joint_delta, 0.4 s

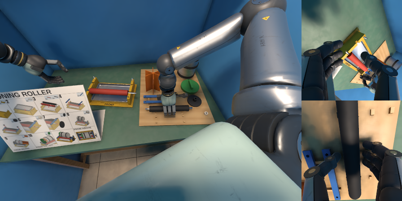R joints 116 46 -135 128 -69 1 10, 388 -290 853, -6 -15 -99, -91 43 -1, 46, tips 0 -33 145, 23 31 147, 0 31 147, -23 31 147. L joints 105 23 -118 45 -56 48 -125, 758 188 1010, 17 -51 -85, 27 -80 53, 38, tips 0 29 145, 23 -27 147, 0 -27 147, -23 -27 146. Torso joints 696. Base. Head -27 54. Camera 121 -33 1413, 53 -27 -81, -45 -89 0

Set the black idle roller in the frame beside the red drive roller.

R499500500501501498500492t500504500i500495500m500495500r500495500 L500500500499500501500501t500501500i500500500m500500500r500500500 B500500500
